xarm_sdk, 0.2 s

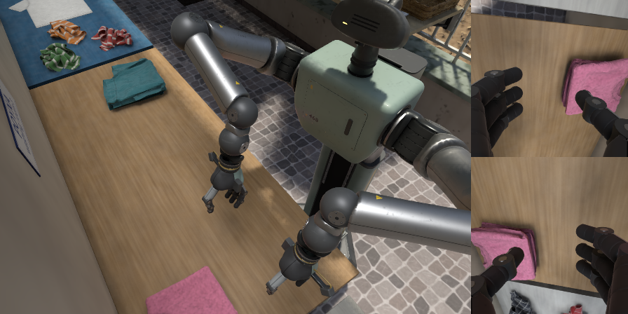R 498 -70 1067, 25 3 -97, -96 10 -24, 59, tips 0 -39 145, 23 38 147, 0 38 147, -23 38 147. L 528 207 1066, 23 -9 -97, 97 -10 24, 60, tips 0 39 145, 23 -38 147, 0 -38 146, -23 -38 147. Base. Camera 800 345 1898, -42 -48 -77, -75 66 -1
right.set_servo_cartesian([498.4, -70.2, 1066.8, -165.8, 3.3, -95.1])
right.set_gripper_position(396)
right.move_thumb(0.0, -38.7, 145.1)
right.move_index(23.0, 37.8, 146.8)
right.move_middle(0.0, 37.8, 147.0)
right.move_ring(-23.0, 38.4, 146.5)
left.set_servo_cartesian([528.1, 206.8, 1065.7, 166.0, 3.8, 83.0])
left.set_gripper_position(403)
left.move_thumb(0.0, 39.1, 145.3)
left.move_index(23.0, -38.3, 146.8)
left.move_middle(0.0, -38.3, 146.4)
left.move_ring(-23.0, -38.5, 146.6)
base.move(0.0, 0.0, 0.0)

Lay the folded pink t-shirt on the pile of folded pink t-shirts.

right.set_servo_cartesian([480.3, -88.7, 1079.4, -166.7, 2.3, -94.7])
right.set_gripper_position(547)
right.move_thumb(0.0, -51.7, 145.1)
right.move_index(23.0, 49.8, 146.8)
right.move_middle(0.0, 49.7, 147.0)
right.move_ring(-23.0, 49.9, 146.5)
left.set_servo_cartesian([509.0, 205.3, 1078.4, 166.7, 3.0, 84.0])
left.set_gripper_position(553)
left.move_thumb(0.0, 52.1, 145.3)
left.move_index(23.0, -50.3, 146.8)
left.move_middle(0.0, -50.3, 146.4)
left.move_ring(-23.0, -50.5, 146.6)
